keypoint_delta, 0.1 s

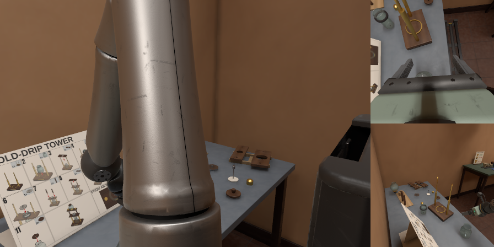R -77 388 607, 41 76 50, 77 0 -64, 104. Base. Camera 550, 0 27 96, 100 0 0

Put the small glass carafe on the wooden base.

R454526478492489510503489526
